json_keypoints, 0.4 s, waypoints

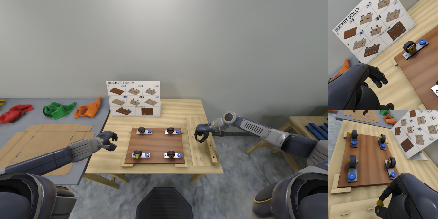R 424 -218 109, -30 9 -95, 53 84 -9, 4, tips 15 33 125, 16 59 126, 7 44 66, -10 42 58, -21 41 53. L 381 301 138, 0 0 -100, -100 0 0, 42, tips 15 -18 124, 24 -75 125, 6 -76 125, -10 -40 66, -21 -40 59. Base. Head 0 49. Camera 111 0 757, 66 0 -75, 0 -100 0
{"right": {"points": [459.8, -229.4, 222.7, 417.7, -228.1, 109.7, 430.3, -208.3, 107.7], "thumb": [15.4, 33.0, 124.9], "index": [15.6, 59.3, 125.7], "middle": [6.8, 43.9, 66.1], "ring": [-10.0, 41.9, 58.4], "little": [-21.5, 40.8, 52.7]}, "left": {"points": [380.7, 301.8, 257.7, 349.9, 301.2, 137.6, 412.0, 301.5, 137.7], "thumb": [15.5, -18.3, 124.1], "index": [24.2, -75.1, 125.1], "middle": [6.0, -75.7, 124.8], "ring": [-10.1, -39.8, 66.2], "little": [-21.2, -39.5, 59.2]}, "base": [0.0, 0.0, 0.000], "head": [0.002, 0.850]}

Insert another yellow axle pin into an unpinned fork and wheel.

{"right": {"points": [429.3, -145.7, 217.4, 425.2, -173.9, 100.4, 432.3, -155.4, 97.4], "thumb": [15.7, 39.9, 123.2], "index": [16.7, 53.1, 124.3], "middle": [6.6, 43.8, 65.7], "ring": [-10.4, 41.5, 58.2], "little": [-21.0, 41.0, 52.4]}, "left": {"points": [380.8, 301.8, 257.7, 349.9, 301.2, 137.6, 412.2, 301.5, 137.7], "thumb": [15.3, -18.2, 124.1], "index": [24.2, -74.9, 125.1], "middle": [6.0, -75.6, 124.8], "ring": [-10.1, -39.9, 65.6], "little": [-20.9, -39.5, 59.2]}, "base": [0.2, 0.0, 0.000], "head": [0.000, 0.849]}
